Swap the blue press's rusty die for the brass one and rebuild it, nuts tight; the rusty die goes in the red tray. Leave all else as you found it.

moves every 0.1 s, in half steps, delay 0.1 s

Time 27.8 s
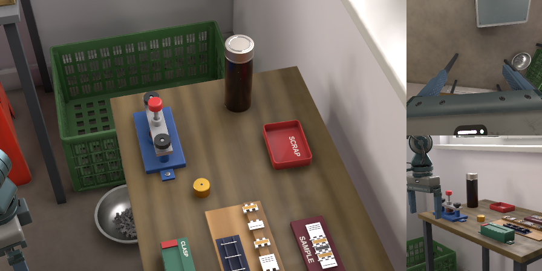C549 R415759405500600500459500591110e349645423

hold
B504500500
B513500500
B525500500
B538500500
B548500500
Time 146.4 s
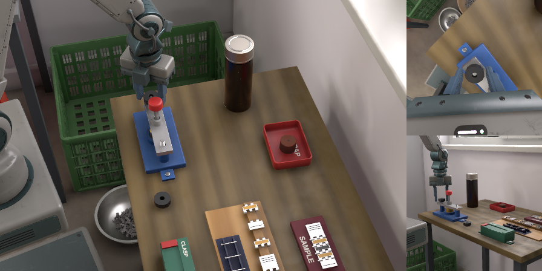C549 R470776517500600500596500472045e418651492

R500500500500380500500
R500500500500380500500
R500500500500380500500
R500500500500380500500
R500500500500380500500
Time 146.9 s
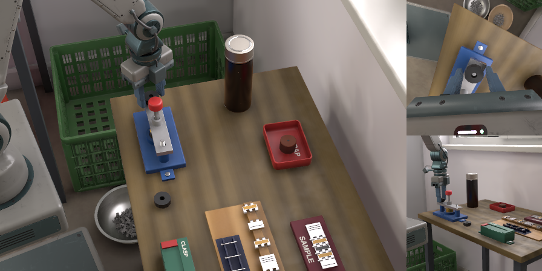C549 R470776517501600500567500574045e421650486

R500500500500380500500e519502474
R501500497500380500500
R501500497500380500500
R498500501500380500500
R500500500500380500500
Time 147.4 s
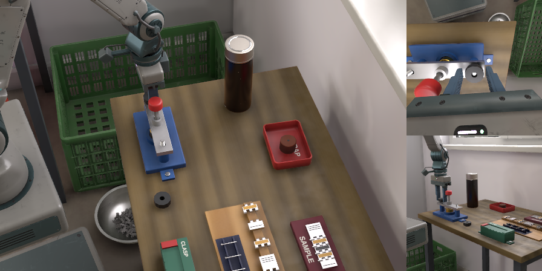C549 R470776517500600500462500593045e425650480

R502500499500380500500
R500500500499380498500
R500500500499380498500
R500500500498380501500
R500500500498380501500
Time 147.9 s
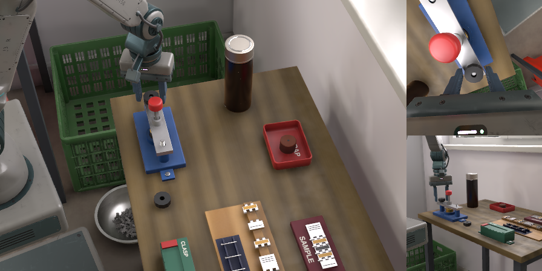C549 R470776517500600500400500506045e430651474

R500500500500380500500
R500500500500380500500e524510467
R500500500500382500500
R500500500500382500500
R499500498500380500500
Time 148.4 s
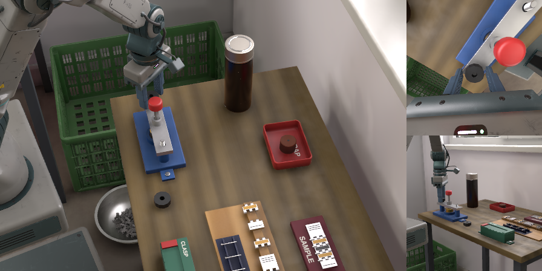C549 R470776517500600500450500413045e436654467

R502500499500380500500
R500500500500380500500
R500500500500384500460
R500500500500420500460
R500500500500468500464
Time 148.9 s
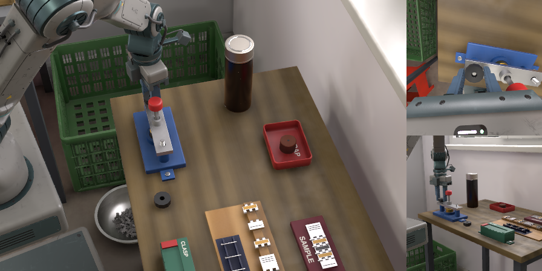C549 R470776517500600500553500415035e443658457

R500500500500494500500
R500500500500504500500
R500500500500540500500
R500500500500588500500
R500500500500614500500
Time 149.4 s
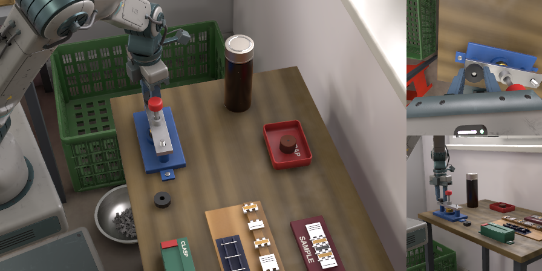C549 R470776517500600500541500409035e443659457

R500500500500620500500
R500500500500620500500
R500500500500620500500
R500500500502620499500
R500500500502620499500
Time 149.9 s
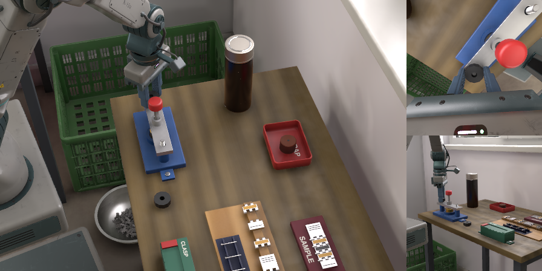C549 R470776517500600500436500423035e436654467

R500500500502620499500
R500500500502620499500
R500500500500620500500
R500500500500620500500
R500500500502620499500
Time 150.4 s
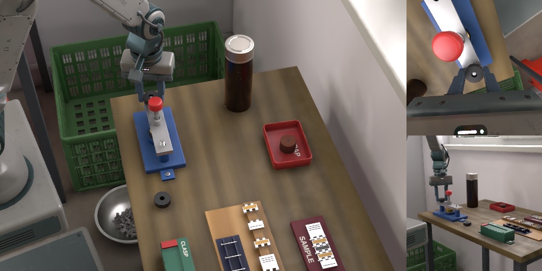C549 R470776517500600500403500524035e430652474

R500500500502620499500
R500500500500620500500
R500500500500620500500
R500500500500620500500
R498500501500620500500
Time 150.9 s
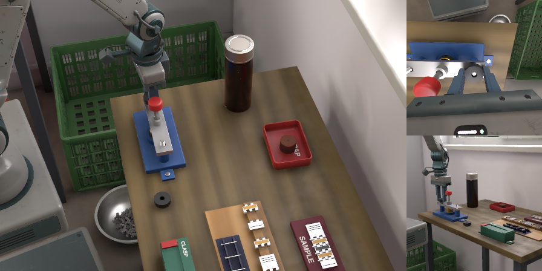C549 R470776517500600500479500598035e425651480

R498500501500620500500
R498500501500620500500
R498502501500620500500e492500515
R498502501500620500500
R498502501500620500500
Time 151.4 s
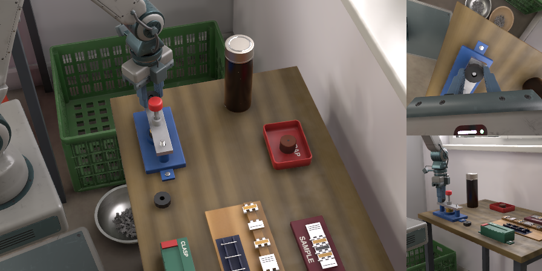C549 R470776517500600500579500561035e422650486

R498502501500620500500
R498502501500620500500
R498502501500620500500
R498502501500620500500
R498502501500618500500
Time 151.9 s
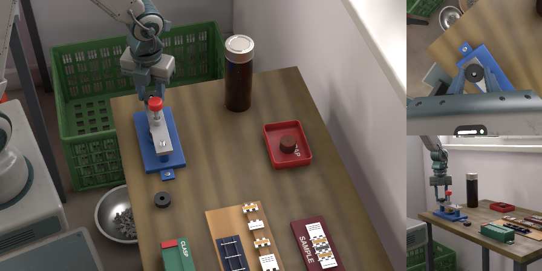C549 R470776517500600500590500456035e418651491

R498502501500580500500
R498502501500532500500
hold
hold
R498502501500500500510
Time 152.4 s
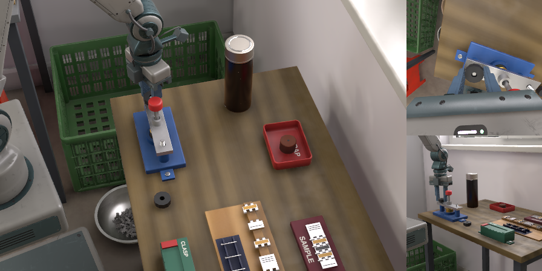C549 R470776517500600500559499419035e416651495

R498502501500498500509
hold
hold
R500500500500482500500
R500500500500436500500
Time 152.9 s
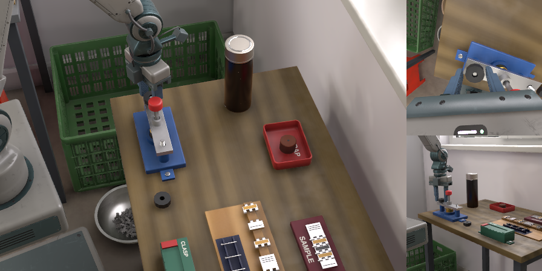C549 R470777517500600500561499421044e416651495

R502498499500396500500
R502498499500382500500
R500500500500380500500
R500500500500380500500
R500500500500380500500
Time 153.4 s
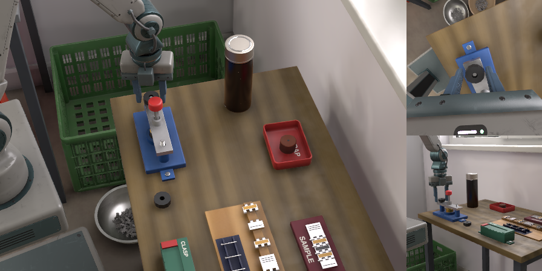C549 R470777517501600500600499505044e419651490

R500500500500380500500
R500500500500380500500
R500498500500380500500
R499500498500380500500
R499500498500380500500e520502473
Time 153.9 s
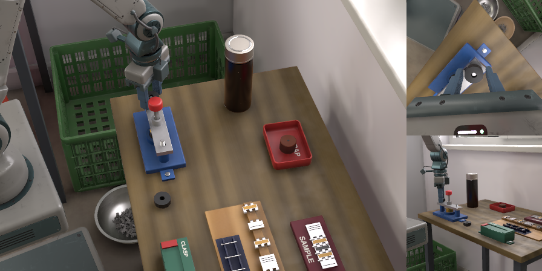C549 R470776517501600500539500592044e422650485

R500500500498380501500
R502500499498380501500
R500500500500380500500
R500500500500380500500
R500500500500380500500
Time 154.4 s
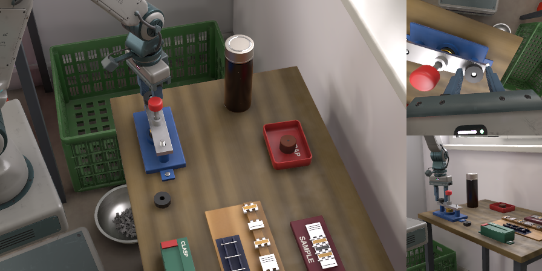C549 R470777517500600500434500575044e427651478

R500500500500380500500
R502500499500380500500
R500500500500380500500
R500500500500380500500
R499500498500380500500
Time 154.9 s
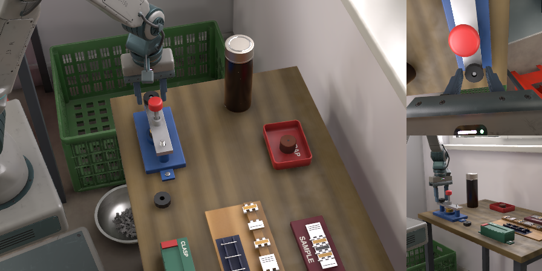C549 R470777517500600500404500473044e432652472

R500500500500380500500
R500500500499380498500e526512466
R500500500499380498500
R502500499500380500500
R500500500500382500500
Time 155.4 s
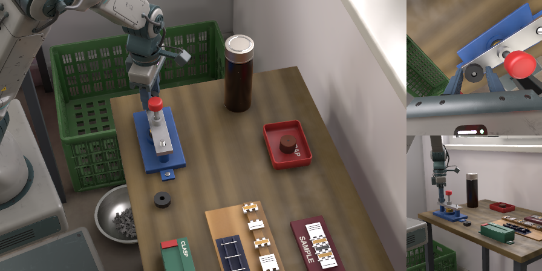C549 R470777517501600500482500402044e438655464

R500500500500382500500
R500500500500398500460
R502500499500444500460
R500500500500484500490
R500500500500500500490
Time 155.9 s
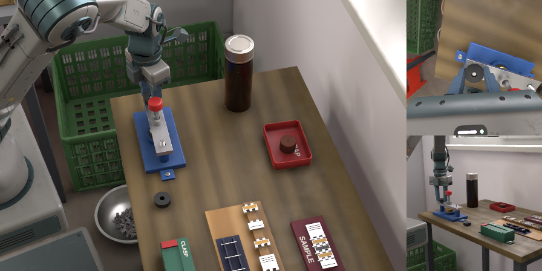C549 R470777517500600500559500419035e445660456

R500500500500518500490
R500500500500556500500
R500500500500590500500
R500500500500604500500
R500500500500604500500
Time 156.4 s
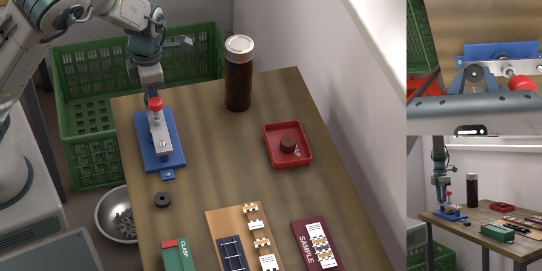C549 R470777517500600500515500401035e442657459

R500500500500604500500
R500500500500604500500
R500500500502604499500
R500500500502604499500
R500500500502606499500
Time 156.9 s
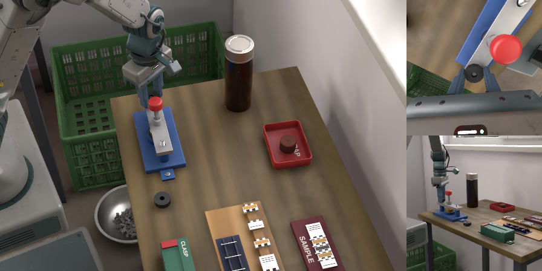C549 R470777517500600500427500432035e435653468

R500500500502606499500
R500500500502604499500
R500500500502604499500
R500500500502604499500
R500500500502604499500
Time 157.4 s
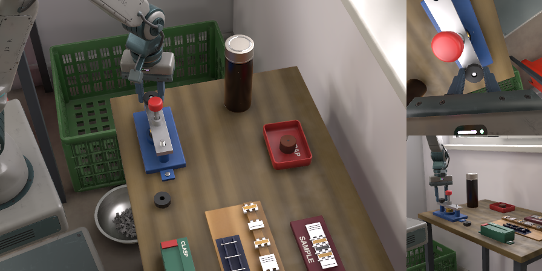C549 R470777517500600500403500522035e430652474

R500500500502604499500
R500500500500604500500
R500500500500604500500
R500500500500606500500
R500500500500606500500
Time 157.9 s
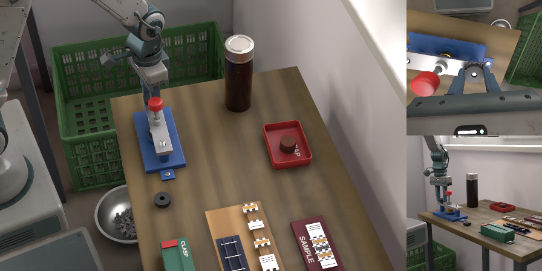C549 R470777517500600500464500593035e426651480

R500500500500604500500
R500500500500604500500
R500500500500604500500
R500500500500604500500
R500502500500604500500
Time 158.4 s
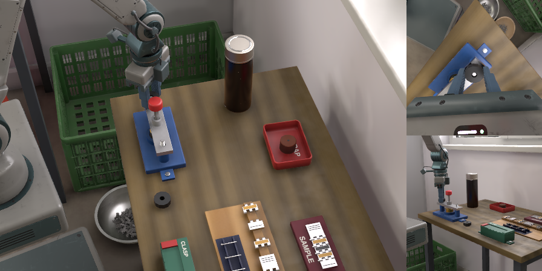C549 R470777517500600500557500582035e423650485

R500502500500606500500
R500502500500590500500e494500510
R498500501500548500500
R498500501500514500500
hold
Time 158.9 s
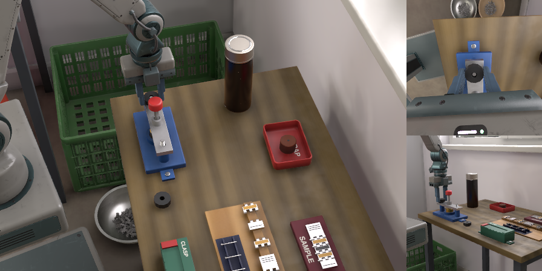C549 R470777517500600500597500526035e420651488

hold
R500502500500530500500
R500502500500562500500
R500502500500574500500
R498502501500570500500
